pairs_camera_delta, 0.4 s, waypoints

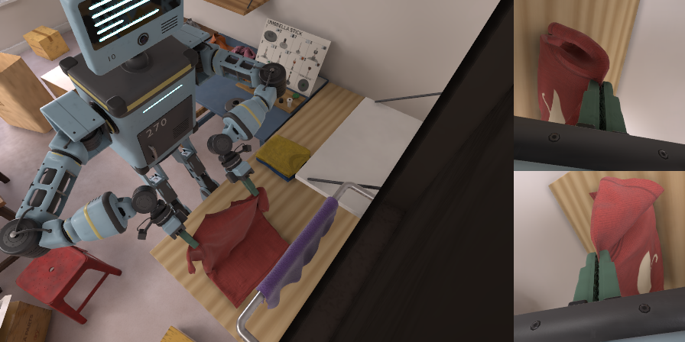R -200 229 897, 60 71 37, -42 -11 90, 2. L -10 74 1000, 54 77 33, 49 3 -87, 3. Base. Camera 1854, -4 -58 -81

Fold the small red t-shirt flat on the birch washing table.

R: position x=-34 y=+3 z=+72 rotation rx=+2.0 ry=-5.4 rz=+2.4 grip=-2 | L: position x=-36 y=+2 z=+74 rotation rx=+3.3 ry=-4.1 rz=+2.5 grip=-2 | base forward=+0 left=+0 turn_left=+0.0
